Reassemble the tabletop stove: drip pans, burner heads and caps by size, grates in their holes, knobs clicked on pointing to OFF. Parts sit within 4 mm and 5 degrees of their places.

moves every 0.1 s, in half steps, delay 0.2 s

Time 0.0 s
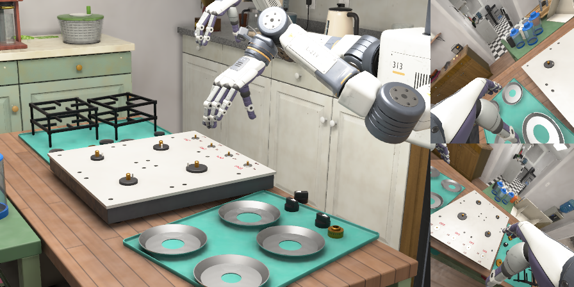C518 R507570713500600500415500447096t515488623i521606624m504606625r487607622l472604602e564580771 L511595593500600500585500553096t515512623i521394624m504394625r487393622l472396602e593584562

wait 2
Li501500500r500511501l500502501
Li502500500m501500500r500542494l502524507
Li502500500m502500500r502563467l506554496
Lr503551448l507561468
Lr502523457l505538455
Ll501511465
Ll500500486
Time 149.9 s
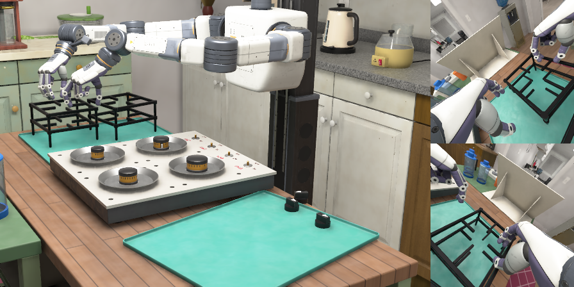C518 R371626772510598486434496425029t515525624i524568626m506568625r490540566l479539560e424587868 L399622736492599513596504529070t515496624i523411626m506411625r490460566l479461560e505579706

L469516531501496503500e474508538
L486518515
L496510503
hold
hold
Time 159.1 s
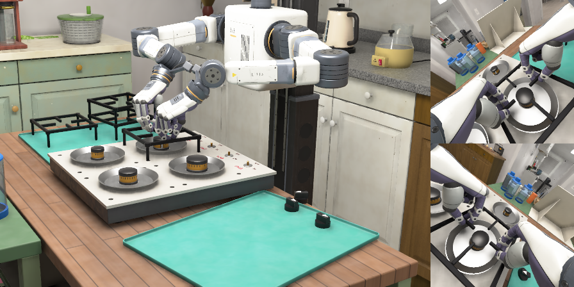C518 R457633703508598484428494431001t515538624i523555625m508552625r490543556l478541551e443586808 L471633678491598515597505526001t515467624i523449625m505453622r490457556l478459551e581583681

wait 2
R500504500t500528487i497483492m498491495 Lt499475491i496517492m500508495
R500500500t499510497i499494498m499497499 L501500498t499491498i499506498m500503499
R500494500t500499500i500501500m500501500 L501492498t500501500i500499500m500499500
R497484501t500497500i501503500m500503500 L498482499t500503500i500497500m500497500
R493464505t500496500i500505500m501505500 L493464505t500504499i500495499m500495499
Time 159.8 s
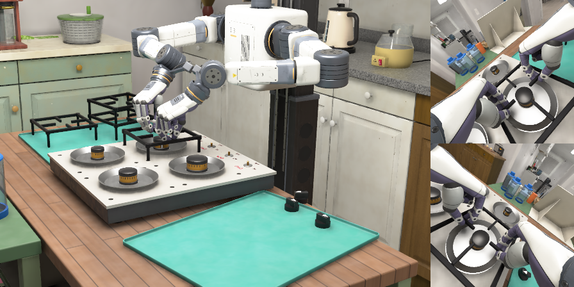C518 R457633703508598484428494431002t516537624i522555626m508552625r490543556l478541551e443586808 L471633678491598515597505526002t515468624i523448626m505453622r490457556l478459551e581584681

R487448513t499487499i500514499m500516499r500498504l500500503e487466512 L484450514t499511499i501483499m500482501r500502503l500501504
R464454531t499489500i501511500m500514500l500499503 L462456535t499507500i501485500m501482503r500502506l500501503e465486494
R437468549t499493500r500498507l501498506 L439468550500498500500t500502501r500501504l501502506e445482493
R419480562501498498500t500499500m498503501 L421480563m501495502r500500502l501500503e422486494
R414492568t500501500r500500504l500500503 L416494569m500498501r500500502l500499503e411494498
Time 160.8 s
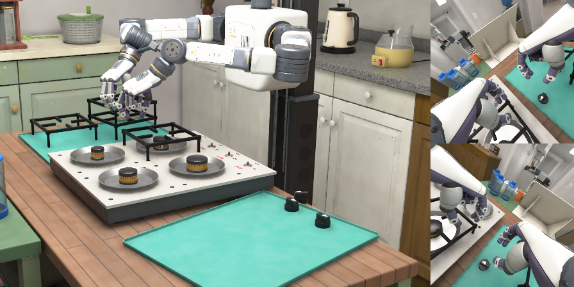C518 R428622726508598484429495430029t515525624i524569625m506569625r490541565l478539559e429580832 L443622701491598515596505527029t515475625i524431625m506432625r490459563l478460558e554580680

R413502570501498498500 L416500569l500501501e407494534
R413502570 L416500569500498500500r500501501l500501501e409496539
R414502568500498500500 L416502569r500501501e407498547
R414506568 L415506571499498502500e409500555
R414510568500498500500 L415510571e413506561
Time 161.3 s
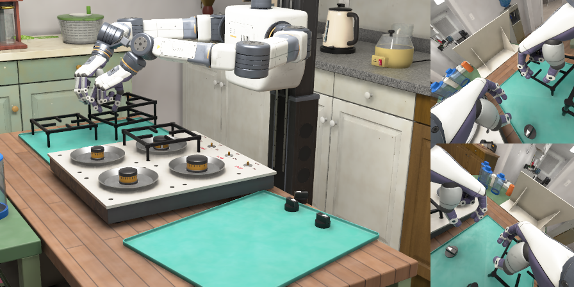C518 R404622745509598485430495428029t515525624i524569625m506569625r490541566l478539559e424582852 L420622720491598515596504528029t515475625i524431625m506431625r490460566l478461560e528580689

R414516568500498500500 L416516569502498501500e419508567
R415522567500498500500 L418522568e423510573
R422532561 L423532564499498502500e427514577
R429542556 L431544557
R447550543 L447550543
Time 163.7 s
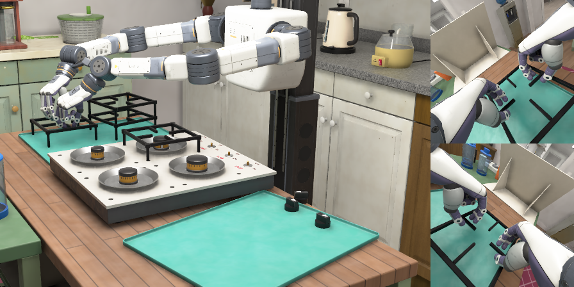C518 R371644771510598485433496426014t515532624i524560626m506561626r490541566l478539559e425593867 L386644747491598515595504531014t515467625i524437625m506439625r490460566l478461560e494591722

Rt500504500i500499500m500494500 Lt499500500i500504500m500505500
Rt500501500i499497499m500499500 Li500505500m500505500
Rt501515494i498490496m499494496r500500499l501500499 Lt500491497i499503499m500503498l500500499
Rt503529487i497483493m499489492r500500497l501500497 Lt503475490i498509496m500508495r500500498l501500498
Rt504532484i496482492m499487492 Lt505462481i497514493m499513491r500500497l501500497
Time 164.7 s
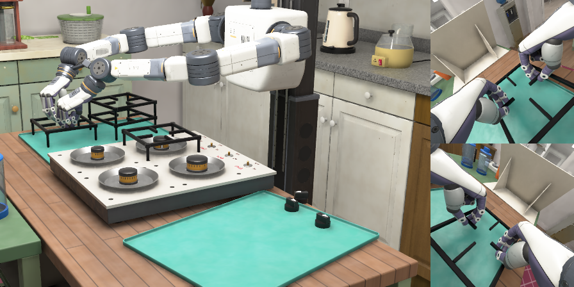C518 R371645771510598485432496426001t516538624i522556626m506551624r490541562l479539556e425593867 L386645747490598515595504531001t517461624i526443625m508447624r490460563l479461557e494592722

R500498500t501524489i499484493m499491495l500501498 L500498500
R499490502r500501497l500501498 L501488498r500499497l500500498
R499476502l500501498 L501474498
R502450501t502528487i497483493m499489494 L501450498e502468492
R502426501501500503500t502531484i495481491m499488493r499501499l500501499 L501428498t504464480r499499499l500499499e499456493
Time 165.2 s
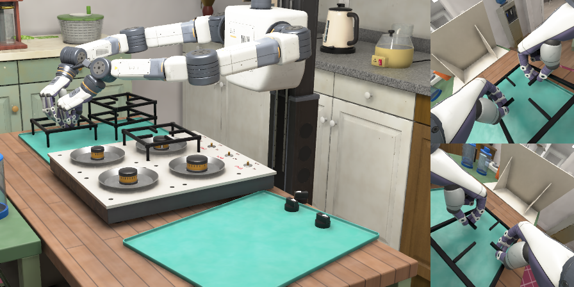C518 R371645771510598485432496426001t516538624i523556626m506552624r490541558l479541553e425593867 L386645747491598515595504531000t516460624i521443625m506447625r490460559l479461553e494591722

R502404501t502534482i495479490m498486492 L501404498
R502392501500500500500r499502499 L502392501
R502400501i498479490 L501400498t504465481m499517490r500498499l500499499
R502418501e499462497 L503420499
R500444500e498472495 L500444500
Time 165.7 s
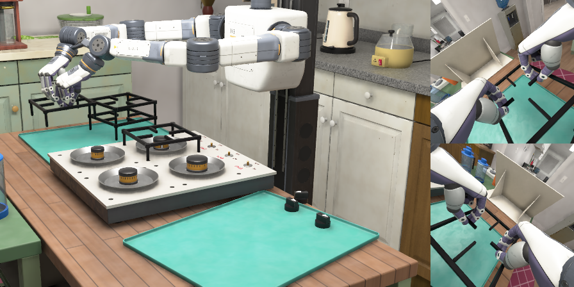C518 R371625771509598485432495427001t516538623i521556625m507552624r490542556l478542551e424585868 L386625747490598515595505531000t515460624i521443625m506447625r490459557l479460552e494581721

R500464500i494481491m497487492e500484496 L500464500
Re502492501 L500484500
hold
R502498501t501534482i497479490
hold
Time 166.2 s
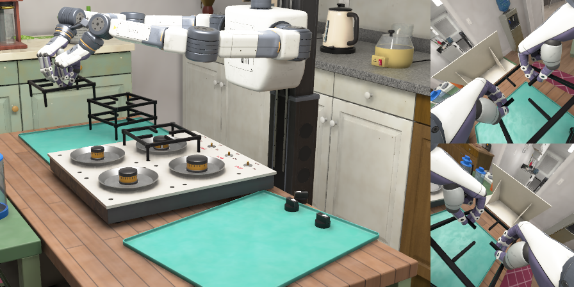C518 R371611771509598485432495427001t517538624i523556626m508551624r490543556l478542551e424579867 L386611747491598515595504531000t515460624i521443625m505447625r490457556l478459551e493574722

hold
hold
R499498502 Lt503465481l500499500 B500503500
B500514501
B500530501
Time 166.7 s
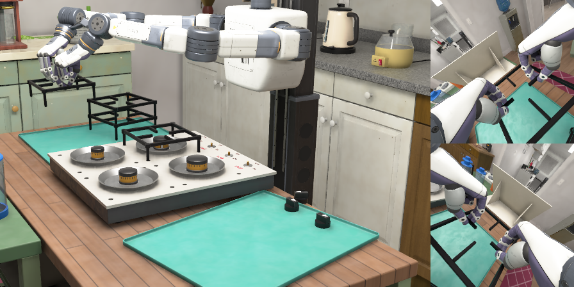C518 R371611771509598485432495427000t516538624i520555625m508551624r490543556l478542551e424579867 L386611747491598515595504531000t515460624i521443625m505447625r490457556l478459551e493574722

B499544501
Rt500534482 B499553501
B500556501
B500555501
B500548501
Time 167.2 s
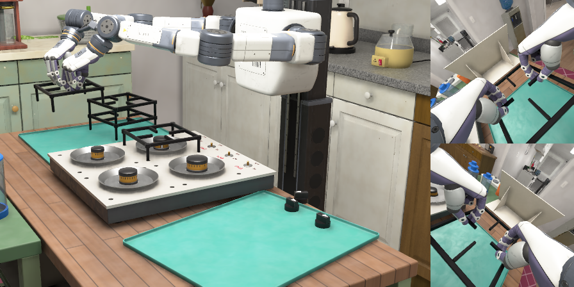C518 R382611753510598485433495426000t516538624i520555625m508551624r490543556l478542551e433579852 L398611729490598515595504531000t515460624i521443625m505447625r490457556l478458551e503574707

B500537501
B500522501
hold
Lt502466482
hold
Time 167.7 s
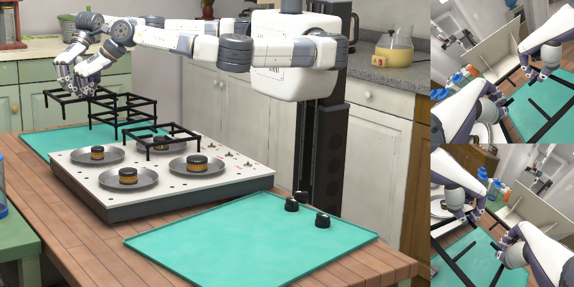C518 R393611734509599486433495426000t516538624i520555625m508551624r490543556l478542551e445579831 L409611710490598516595505532000t515460624i521443625m505447625r490457556l478458551e515574687

hold
hold
hold
hold
Rt499534482
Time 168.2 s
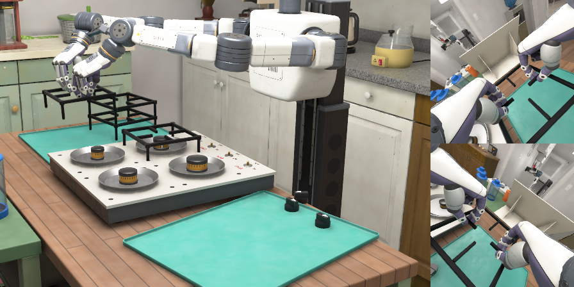C518 R392611735510598485433495426000t516538624i520555625m508551624r490543556l478542551e444579832 L408612711490598515595504531000t514460624i521443625m505447625r490457556l478458551e515574687

hold
hold
R504490496 L504490496
R505482491 L505482489
R512478472 L512478472
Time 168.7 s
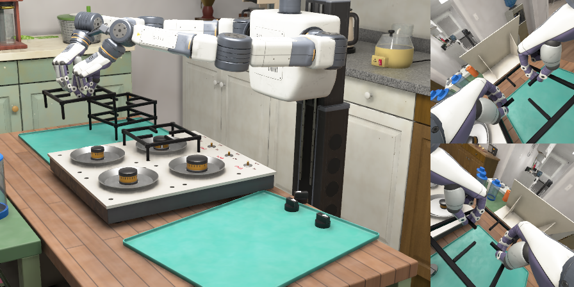C518 R392611735510598485433495426000t515538624i520555625m508551624r490543556l478542551e445579832 L408611712490598515595504531000t514460624i521443625m505447625r490457556l478458551e515574687

R522482453 L521480450
R532488429500500500500m497485491 L531488426500502500500
R538494412 L536496411
R540502404500502500500e507490425 L538504403t501466482e546504445
R539506405t499534482i499479490m498486492e510490418 L539504401500502500500
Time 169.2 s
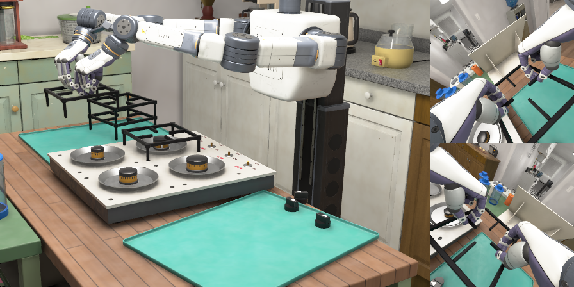C518 R397608723510598485432495426000t515538624i520555625m507551624r490543556l478542551e444577824 L413608699491598515595504531000t514460624i521443625m505447625r490457556l478458551e520573680

R541508406e517494419 L540508404
R542514405i498480491e522500417 L540514404
R539520405499502502500i497482492 L539520405500502500500
R540530408i496484493 L538530407
R537542418500500500500i494486494 L533542418
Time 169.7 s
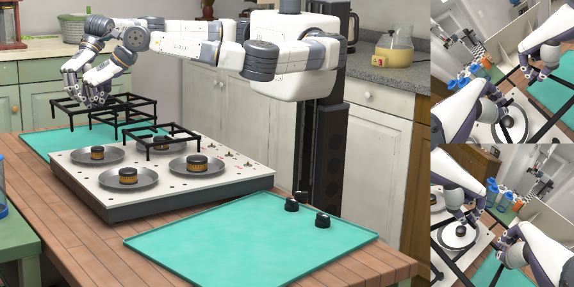C518 R408611697510598485431496428001t516537624i526556626m507551624r490543556l478542551e448575802 L423611673491598515595504530001t514460624i520443625m505447625r490457556l478458551e532576667

R531550430 L526550430
R522554453i495483493 L519554454500502500500
R514554473i496481492 L512550472
R505540489 L505538489
R503526499 L503524499
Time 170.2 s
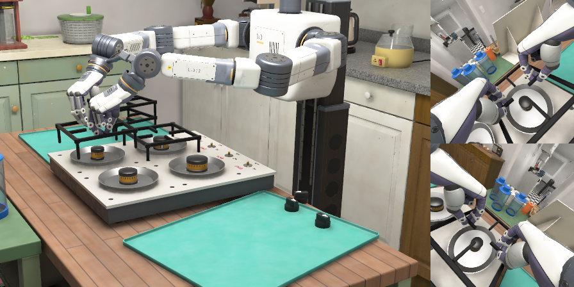C518 R415624679509598485431496428001t516538624i523556626m507552624r490543556l478542551e456580782 L430624654491598516596504529001t514460624i520443625m505447625r490457556l478458551e540584660

Ri498480490 L502508501
R501502503 L502500501
hold
Rt498534482i499479490
hold
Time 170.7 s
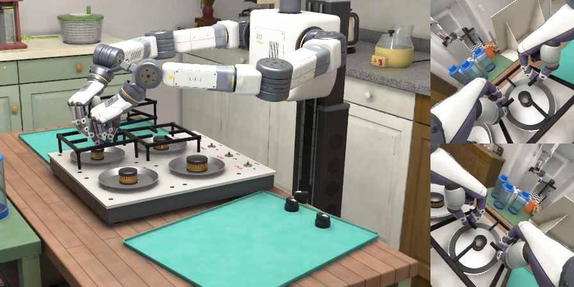C518 R416629678509598485431495428000t515538624i520555625m507551624r490543556l478542551e458584781 L431629653491598515596504529001t514460624i520443625m505447625r490457556l478458551e540587660

R499498502500498504500 L502500501498498504500
R501500503498496508500i497482492 L503502504498496508500e514500489
R502504501 L503504504499498506500
R502506501i496483492m498486491e498498504 L502504501
R502508501t498534481i495484493 L500508500499500502500
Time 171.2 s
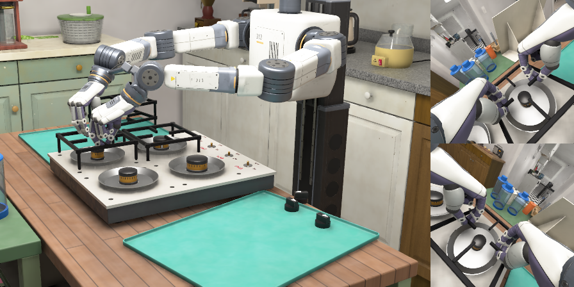C518 R415629678506599484431493428001t516538624i525556626m507551624r490543556l478542551e457584781 L431630654488598514595507530001t514460624i520443625m505447625r490457556l478458551e542588659

R502506501 L500510500
R502508501i496482492m500488494 L502508501
R502508501t498533482i497480491m500489494 L502506501t500466482i500518491
R501508503 L500506500
R501506503t499532483i498478490 L500508500i498517492
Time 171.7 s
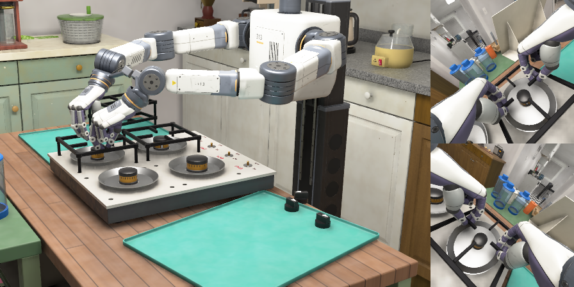C518 R415632678506599484432492427001t515538623i522556626m505552625r490543556l478542551e457585782 L431632654487598514595508530001t514460624i521443625m505447625r490457556l478458551e543589659

Ri502475487m503491495 Li496514494
Rt500532483i500476488m504492496
Ri496481491 Li497516493
Rt498533482m501490494 Li496515494
R500502500t498525488i498485494m500491495 L499502502t499473488i497511496m500512493
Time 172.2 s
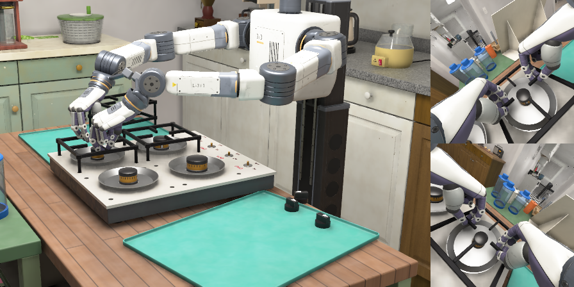C518 R415633678506598484432492428001t515538623i523556626m505552624r490543556l478542551e457586782 L431633654487598514595509531001t515461624i525442625m505447625r490457556l478458551e543590659

R500502500t499509497i502494498m500496498 Lt499491497i499504499m500504498
R500500500t501499500i502501500m500501500 L500500500t500501500i501499500m499499500
R500492500t500497500i500503500m499503500 L500492500t500503500i501497500m499497500
R502482501t499495500i500505500m499505500 L501482503t500505500i501495500m499495500
R501464507t499487500i500514499m500515500r500498504l501498503 L500464509t500514500i501487500m500486500r500501502l501502502
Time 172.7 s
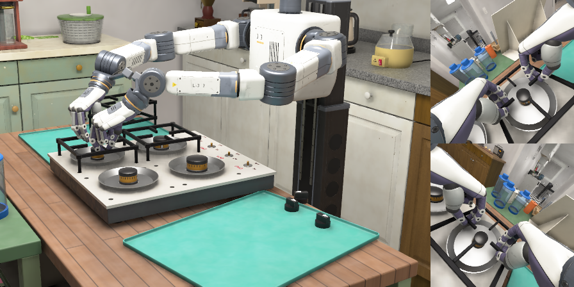C518 R415633678506599484432492427004t515536624i523558626m505553624r490543556l478542551e457586782 L431633654487598514595509531004t515463624i525441625m505445625r490457556l478458551e543590659

R501452521t500489500i501510499m501513501l500499503 L501452521501500498500t500512500i499490500m501488500r500502506l500501503
R499456551500498500500t500494501r500498507l500499504 L502454550501498498500t500508500i498496500r500501504l501502506
R497468577501496498500r500500504l500499502e457480590 L502468580t500502500r500501503l500501504e504476497
R495482598501496498500i500499500m501501500r500500504l501497504 L501482599501496498500r500500502e497478501
R497492608501496498500l501498503 L503492609501494498500l500500502
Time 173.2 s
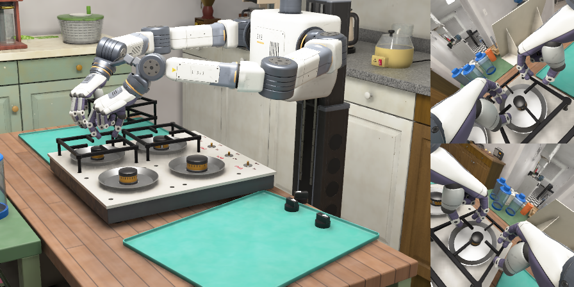C518 R416624685506599484433492426029t515524624i524569625m505568625r490541561l478541555e453582788 L431624661487598514595508531029t515476624i525430625m506432625r490459561l478460556e543586658

R499498612501494498500r500500502l501500504 L503496614r500500502
R499500612501494498500r500500502l501500502 L504500612501496498500r500500502l501500502
R499500609501494498500l500500501 L502500611501494498500r500500502
R498502611501494498500r500499501e499500609 L501500613r500500502e464492527
R498502611e507498606 L502500611500496500500l500500501e460488531
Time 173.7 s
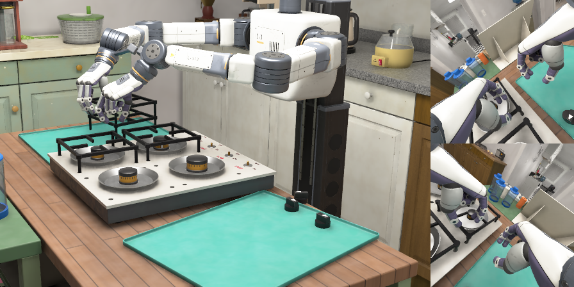C518 R415622714507599485436493424028t514525625i524568625m506568625r490541565l479539559e445581818 L432622690487598514593507535029t515476625i524431625m506432625r490459564l478461559e539583661

R499500609501496498500e513500603 L504500612501494498500
R499500609501494498500 L503498614r500501501
R499500609502494496500 L502500611501496498500
R499500609502494496500 L501502613500496500500
R499500609 L503500614498496499500
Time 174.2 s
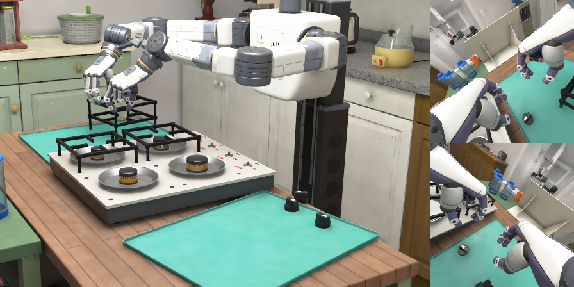C518 R415622744509599485439493421028t514525625i524568625m506568625r490540566l478539559e447581847 L433622721487598514592506539029t515476625i524431625m506432625r490460566l478461560e528581670

R499502609501496498500 L504500612499496497500e450490567
R499500609500494500500 L502500611501494498500e452488572
R499500607501494498500 L502500611
R499502603501496498500 L502500606500496500500
R498506589501496498500 L501506590500496500500
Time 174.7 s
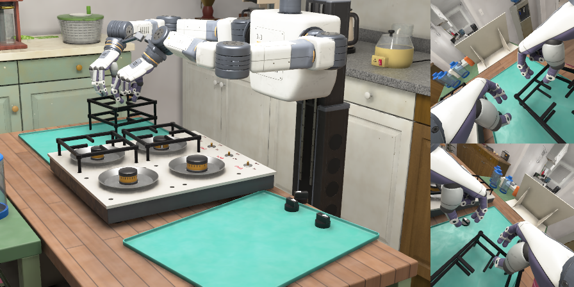C518 R415622773510599486443494418028t514525625i524568625m506568625r490540566l478539559e458582872 L434622751488598513590505543029t515476625i524431625m506432625r490460566l478461560e515580687

R499512569501496498500 L502512571
R499518542 L502516541501498498500
R497518519 L500518518
R500512504 L500512504
hold
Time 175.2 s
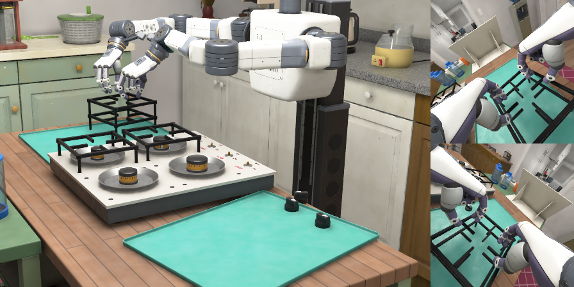C518 R415625792511598487445495416028t514525625i524568625m506568625r490540566l478539559e469582886 L434625770488598513589505546029t515476625i524431625m506432625r490460566l478461560e507581704

hold
hold
R498506499t501507499i500496500m500495500 L499506502t500494500i500505500m500504500
R497514496 L497514501e499498502
R497520496t500506500i500496500m500495500e496498498 L498520499t500494500i500505500m500504500
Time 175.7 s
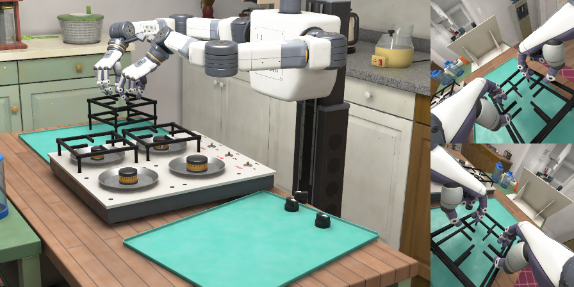C518 R415626793512598487445495416028t514525625i524568625m506568625r490540566l478539559e469582886 L434626771488598513589505546029t515475625i524431625m506432625r490460566l478461560e507582705

R498520499t500503500i500496500m500495500 L498520499t500495500i500505500m500504500
R500516500t500503500i500496500m500495500 L500520500t500495500i500505500m500504500
R502516501t500504500i500496500m500495500 L500516500t500495500i500505500m500504500
R500508500t500504500i500496500m500495500 Lt500495500i499505500m500504500
Rt500504500i500496500m500495500 Lt500495500m500504500
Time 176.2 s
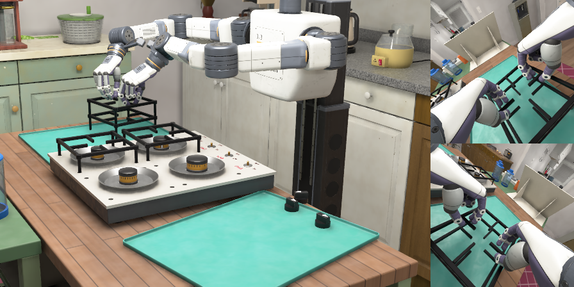C518 R414630792512598487445495416012t515533624i524561625m506560625r490540566l478539559e469582886 L434631771488598513589505546012t515466625i524440625m506439625r490460566l478461560e507583705

R500500500t500504500i500496500m500495500 Lt500499500i499500500m500504501
Rt500499500i499500500m500495500 Lt500500499m500504500
Rt500507498i499497499m500497499 Lm500505500
Rt502522491i498490496m499492495r500501498l501501498 Lt500498499i500502499
Rt504535483i497483493m499486491r500500497 Lt501484495i499508497m500506497r500500499l501500499
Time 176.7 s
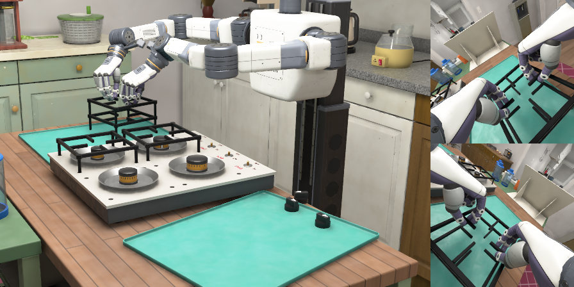C518 R414631792512598487445495416005t515535625i523558626m506553626r490540566l478539559e469582886 L434631771488598513589505546006t515464625i523441626m506445625r490460566l478461560e507584705

Rt505536480i497482492m499484490r500500497l501501497 Lt503470487i498515494m499511493r500500497l501500497
Rt504535481i497481492m500484490r500500497 Lt505462480i497519492m499516490
R500500500500498500500r500500497l501500498 Lr500500497
Rm500484490r500500497l500500498 Lr500500497l500500498
Rr500500497l500500498 Lt503464480m500514491l500500498
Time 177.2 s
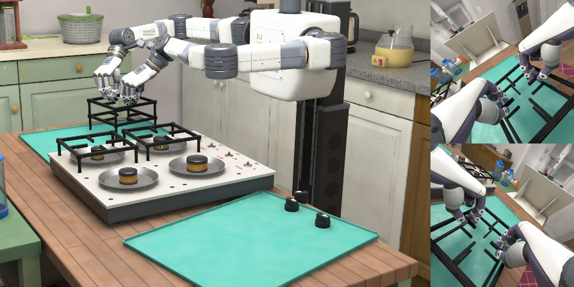C518 R414631792512598487445495416000t517539624i524557625m506552625r490540562l479540556e469582886 L434631771488598513589505546001t517461624i526443625m505448624r490460563l479461557e507584705

R501498498 L501498503r500500497l501499498
R501490498r500501497l500501498 L501490503i493519491r500500497l501499498
R501476498 L501476503500500500500
R502454496 L502452501m497513492r500499498l500500498
R507434490t502535480m499485491r500501499l500501498 L505434494
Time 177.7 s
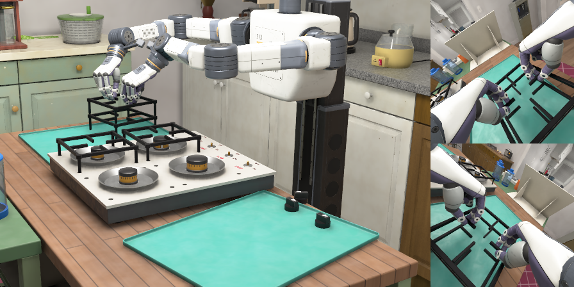C518 R414630792512598487446496416001t517539624i525556625m506552624r490541558l478540553e469582886 L434631770488598513588504547001t518462624i529444625m508449624r490460559l479460554e507584705

R517424471 L515424474
R526426448 L525426450r499499499l500499499e522448448
R539444423500502500500i495482491r499501499e469488464 L536444424e535454421
R549466408e462484456 L544466408500506500500e548476405
R553482399499504502500 L551482400t501463479i490520490r500499499l500499499
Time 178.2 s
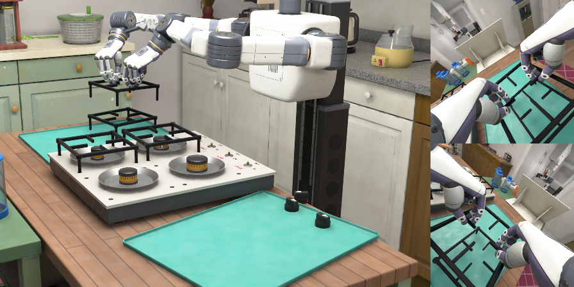C518 R418614785512598487445495416000t517539624i525557625m505552624r490542557l478542551e466581883 L437614763488598513588505547001t518462624i529444625m506449624r490459557l479459552e509575699

R553496399 L552492398500506500500
R551498403500504500500 L549496399500506500500
R551496403500504500500 L549500399500506500500e577506414
R551496403500504500500 L551498400500506500500e584506419
R551496403500504500500 L551496400500506500500e589506426
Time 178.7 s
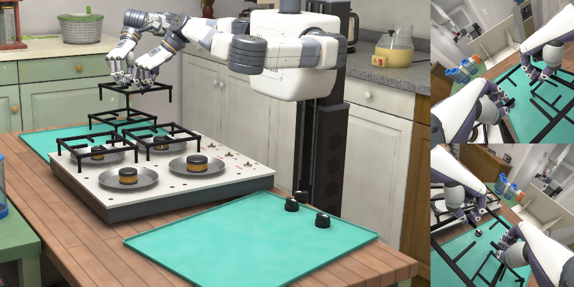C518 R432612759511598486442495418000t516539624i521556625m505552624r489543556l478542551e456579868 L450611736488598513590505544000t518461624i527444625m506448624r490458556l478458551e524574674

R553498404500506500500 L549498399500506500500e595508432
R551498403t502534481 L549498399501506498500e597506441
R551498403500504500500e481488396 L549498399501506498500e600508448
R551498403500504500500e487486393 L549498399498506499500e604510454
R553496404499504502500e494486392 L551496400e604508463
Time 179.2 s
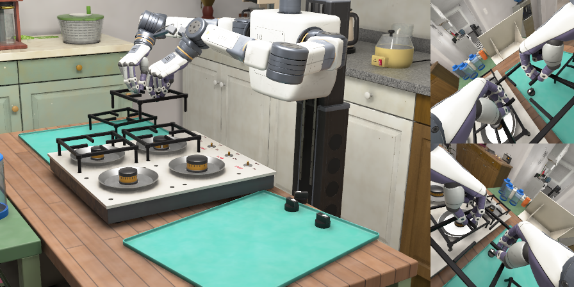C518 R445612732511598486439495421000t515539624i521556625m505552624r489543556l478542551e446577844 L463611709489598514592504539000t518461624i527443625m506448624r490458556l478458551e549576655

R553498404500506500500e501492391 L551498400500504500500t501464480i492522489m499512493r500499499e601508473
R551498405500506500500e509494390 L549498399500506500500e601506482
R551500403e518492390 L549498399500506500500e597506486
R551500403500504500500e526490392 L549498399500506500500e589506492
R553498404500504500500e534492394 L549498399e581504494
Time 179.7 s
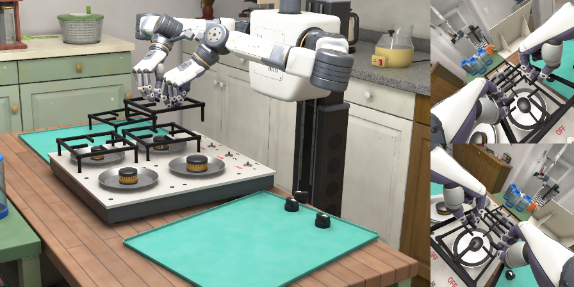C518 R459611705510598486436495423000t515539624i521557625m505552625r489543556l478542551e445574814 L476611681490598514593505535000t518461624i524443625m508448624r490457556l478458551e576578646

R552496405499504502500t501534482e540492399 L549498399500504500500e574502499
R551498405499504502500e547492403 L548498401500504500500i495521489m497512493e566502502
R551504403499506502500 L549502399500504500500
R550512406 L548512401500506500500
R545530415500504500500 L545530411m501515491
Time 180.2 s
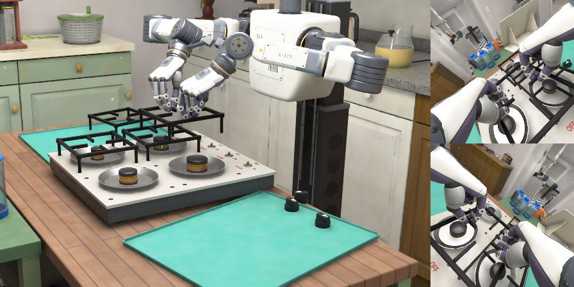C518 R473612679509598485433495426000t515539624i521557625m505552625r489543556l478542551e455572785 L489611654490598515595504532000t517461624i525443625m505448624r490457556l478458551e597579645

R537548427 L539548423497504501500
R524562452e539528459 L526560448
R511562474497502501500 L514560473i494522489m500513492e510510503
R499546493 L505544491e502502501
R497528501 L501526498e502500501
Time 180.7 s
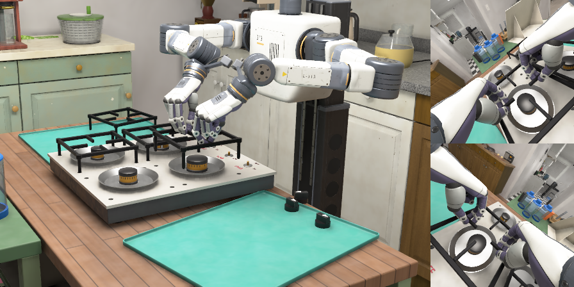C518 R484623659509599485431495428000t515539624i521557625m505552625r489543556l478542551e470577765 L499623634491598515596505529000t517461624i525443625m506448624r490457556l478458551e607583647

R498514504t500534482 L502514501t502465481m502516490e500502500
R498504504 Lm503517489
Lm502516491
Li496521490m499512493
hold
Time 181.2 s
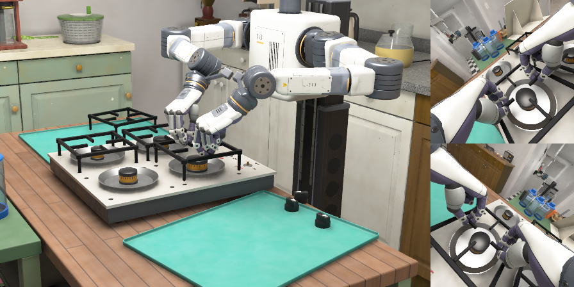C518 R484629658509598484430495428000t515539624i521557625m505552625r489543556l478542551e471580764 L499629633491598515596505529000t516461624i524444625m506448624r490457556l478458551e608583647

R496500504502498501500 L501498503m500514492
R496502504 L503500504500498500500t502465481m501516490
R496504504 L504504502
R497506505500498500500 L502506501t501465481m500514492
R497508505 L500508500m499512494
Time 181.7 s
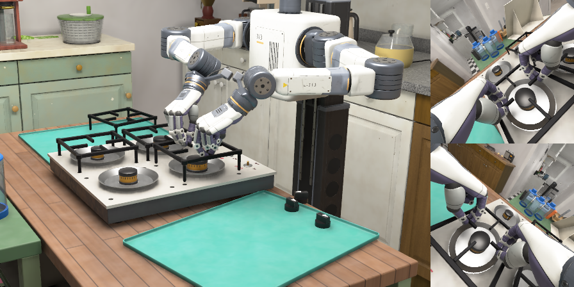C518 R484630659508599485431495428000t515539624i521557625m505552625r489543556l478542551e471580764 L499629634490598515595505529000t516461624i522443625m506447624r490457556l478458551e608583647

R496510503 L500508500m500513493
R496510503t499534482 L502508501m500515491
R498508504 L502508501m497510495
R498508504 L502508501
R498508504 L500506500
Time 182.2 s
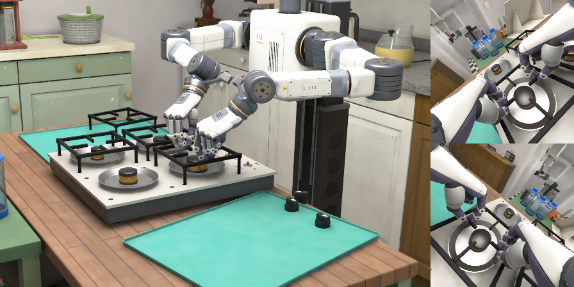C518 R484632659509598485432495427000t515539624i521557625m505552625r489543556l478542551e471582764 L499632634490598515595505530000t517461624i522444625m508447625r490457556l478458551e608584647

L500504500m498512493
hold
hold
Rt499526488i500485494m500488493 L501502498502500501500t499473487i498516493m497509496
R497500501t499509497i500495499m500496498 L501500498t499490497i499505498m499503499
